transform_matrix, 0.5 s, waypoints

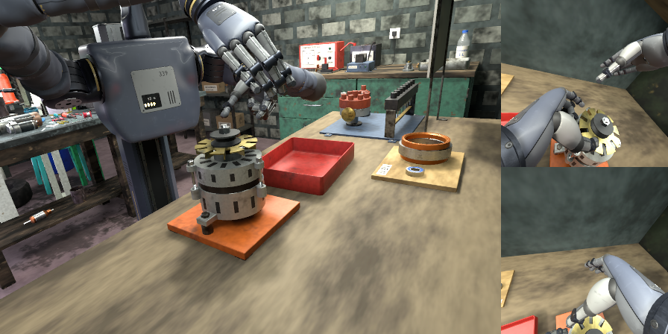R 605 1 287, 10 45 -89, 96 -29 -4, 96, tips 15 -12 123, 21 106 124, 4 106 125, -13 107 122, -28 104 102. L 493 21 213, 30 -81 -50, -94 -34 0, 46, tips 15 -5 124, 15 -89 125, 6 -43 74, -10 -40 66, -21 -39 60. Camera 1002 -344 345, -75 55 -37, 62 78 -9
right matrix: 0.277 0.955 0.105 0.605 0.844 -0.294 0.448 0.001 0.459 -0.036 -0.888 0.287; gripper: 0.096; thumb: 0.015 -0.012 0.123; index: 0.021 0.106 0.124; middle: 0.004 0.106 0.125; ring: -0.013 0.107 0.122; little: -0.028 0.104 0.102
left matrix: 0.175 -0.939 0.296 0.493 -0.470 -0.344 -0.813 0.021 0.865 0.004 -0.501 0.213; gripper: 0.046; thumb: 0.015 -0.005 0.124; index: 0.015 -0.089 0.125; middle: 0.006 -0.043 0.074; ring: -0.010 -0.040 0.066; little: -0.021 -0.039 0.060

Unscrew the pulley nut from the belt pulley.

right matrix: 0.608 0.793 0.033 0.562 0.768 -0.598 0.228 -0.017 0.201 -0.113 -0.973 0.274
left matrix: 0.175 -0.939 0.296 0.493 -0.470 -0.344 -0.813 0.021 0.865 0.003 -0.502 0.213; thumb: 0.015 -0.006 0.124
